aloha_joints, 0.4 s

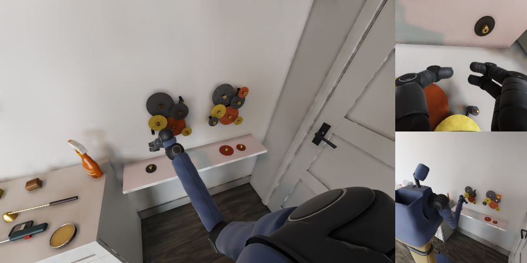R joints 17 2 -6 109 -2 -89 -74, 873 -197 199, 61 0 -79, 12 99 9, 31, tips 0 -27 158, 15 26 160, -15 26 160. Torso joints 937. Base. Head -30 38. Camera 131 -47 885, 69 -39 -61, -50 -87 0
[0.300, 0.036, -0.097, 1.906, -0.029, -1.549, -1.290, 0.20, 0.000, -0.027, 0.158, 0.015, 0.026, 0.160, -0.015, 0.026, 0.160, 0.937, 0.000, 0.000, 0.000, -0.519, 0.658]

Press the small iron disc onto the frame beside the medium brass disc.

[0.436, -0.056, -0.128, 1.594, -0.013, -1.794, -1.240, 0.21, 0.000, -0.027, 0.158, 0.015, 0.027, 0.160, -0.015, 0.026, 0.161, 0.937, 0.000, 0.000, 0.000, -0.519, 0.658]
